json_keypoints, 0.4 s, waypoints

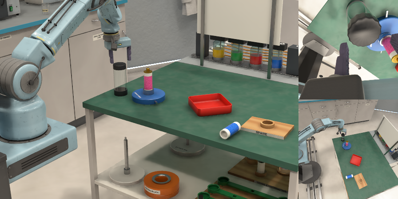R 672 170 158, 4 0 -100, 87 -50 3, 65. Base. Camera -799 -1170 762, 73 57 -37, 61 -79 -2
{"arm": {"points": [667.7, 169.2, 278.2, 635.5, 191.0, 157.0, 709.3, 148.6, 159.7]}, "base": [0.0, 0.0, 0.000]}

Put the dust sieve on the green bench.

{"arm": {"points": [656.6, 124.9, 287.7, 665.6, 150.9, 166.6, 703.7, 100.7, 175.4]}, "base": [0.0, -0.1, 0.000]}
